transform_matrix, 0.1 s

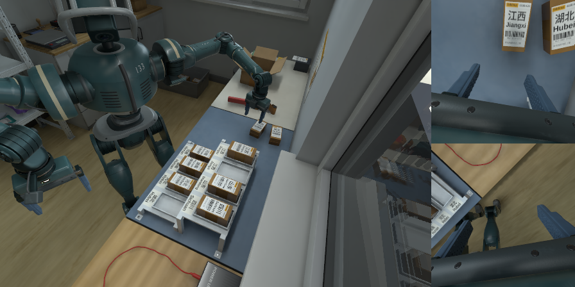R 376 -298 1070, 0 0 -100, 0 -100 0, 110. L 291 527 924, -2 -1 -100, 98 19 -2, 76. Base. Camera 850 -178 1617, -53 45 -72, 60 80 5
right matrix: 1.000 0.000 0.000 0.376 0.000 -1.000 0.001 -0.298 0.000 -0.001 -1.000 1.070; gripper: 0.110
left matrix: -0.186 0.982 -0.023 0.291 0.982 0.186 -0.010 0.527 -0.005 -0.025 -1.000 0.924; gripper: 0.076
base: 0.000 0.000 0.000

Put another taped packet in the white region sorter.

right matrix: 1.000 0.001 0.000 0.376 0.001 -1.000 0.001 -0.298 0.000 -0.001 -1.000 1.070
left matrix: -0.305 0.952 -0.024 0.286 0.952 0.305 -0.004 0.574 0.003 -0.024 -1.000 0.906
